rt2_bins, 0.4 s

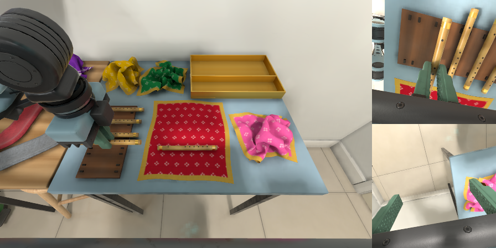R 336 -364 168, 0 0 -100, 0 100 0, 110. L 419 180 57, 1 -1 -100, 100 0 1, 11. Base. Head 0 54. Camera 245 0 364, 58 0 -81, 0 -100 0

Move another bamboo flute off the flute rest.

0 128 128 128 128 128 128 0 139 66 135 128 128 128 236 128 128 128 128 128
